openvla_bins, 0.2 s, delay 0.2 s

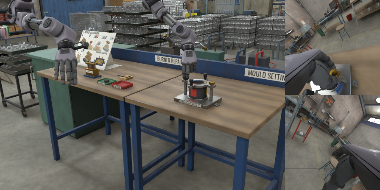R -265 -50 1097, 9 100 4, 20 3 -98, 96, tips 15 -12 123, 26 105 124, 5 106 125, -16 106 122, -40 102 103. L 229 -99 1536, 4 94 34, 11 -34 93, 19, tips 17 -30 124, 22 -64 125, 5 -63 125, -12 -43 56, -28 -40 51. Base. Camera 552, -4 -94 -33

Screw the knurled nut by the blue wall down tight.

128 128 128 128 128 128 255 128 128 128 128 128 128 128 128 128 128 128 128 128 128 128 128 128 128 130 167 142 11 128 128 128 128 128 128 128 128 128 128 128 128 128 128 128 128 128 128
